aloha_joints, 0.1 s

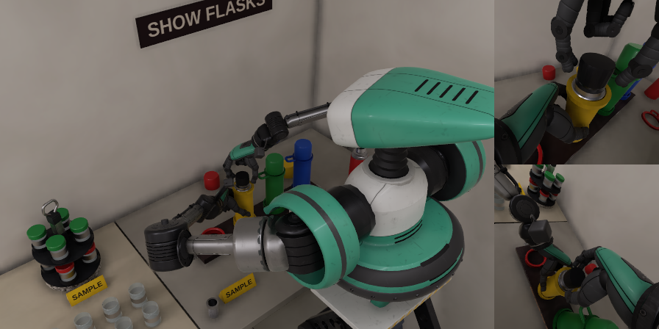R joints 90 32 -96 101 62 -55 45, 497 15 213, 0 -1 -100, 83 56 -1, 53, tips 15 12 124, 24 80 126, 7 80 125, -10 40 63, -21 40 58. L joints 73 41 -105 85 135 -13 -5, 499 15 95, -24 -68 -69, -94 33 0, 52, tips 15 -12 124, 24 -78 125, 6 -80 125, -10 -43 56, -22 -42 51. Torso joints 383. Base. Camera -445 666 1116, 65 -47 -60, -60 -80 -3
[1.277, 0.717, -1.835, 1.491, 2.364, -0.236, -0.090, 0.54, 0.015, -0.012, 0.124, 0.024, -0.078, 0.125, 0.006, -0.080, 0.125, -0.010, -0.043, 0.056, -0.022, -0.042, 0.051, 1.564, 0.554, -1.680, 1.768, 1.085, -0.961, 0.784, 0.55, 0.015, 0.012, 0.124, 0.024, 0.080, 0.126, 0.007, 0.080, 0.125, -0.010, 0.040, 0.063, -0.021, 0.040, 0.058, 0.383, 0.000, 0.000, 0.000]

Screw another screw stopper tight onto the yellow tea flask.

[1.271, 0.716, -1.830, 1.486, 2.366, -0.240, -0.095, 0.39, 0.017, -0.047, 0.116, 0.022, -0.058, 0.121, 0.006, -0.061, 0.120, -0.010, -0.043, 0.056, -0.021, -0.041, 0.052, 1.545, 0.574, -1.654, 1.659, 1.445, -0.824, 0.135, 0.56, 0.015, 0.012, 0.125, 0.024, 0.081, 0.126, 0.007, 0.080, 0.125, -0.010, 0.040, 0.065, -0.021, 0.040, 0.059, 0.384, 0.000, 0.000, 0.000]
